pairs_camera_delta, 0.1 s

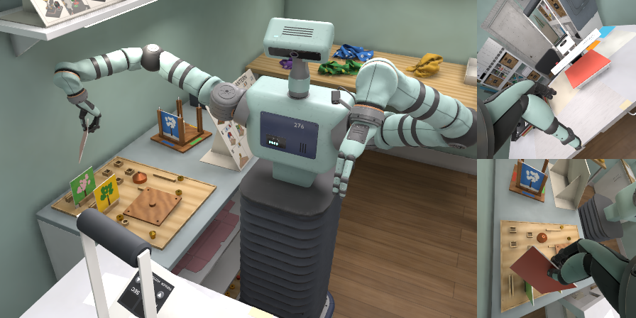R -519 -104 1518, -37 82 44, 90 21 39, 0, tips 13 35 103, 20 46 105, 5 46 105. L 215 38 893, 0 83 55, 45 -49 75, 81, tips 13 10 103, 18 -89 104, 3 -90 105. Base. Camera 1036, 0 -83 -55

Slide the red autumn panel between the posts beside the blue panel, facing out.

R: position x=+31 y=-28 z=-5 rotation rx=+1.1 ry=-10.8 rz=-10.9 thumb thumb_x=+1 thumb_y=+9 thumb_z=-3 index index_x=-2 index_y=-7 index_z=-2 middle middle_x=-1 middle_y=-5 middle_z=-2 | L: position x=+0 y=+0 z=+0 rotation rx=-0.1 ry=+0.0 rz=+0.1 | base forward=+0 left=+0 turn_left=+0.0
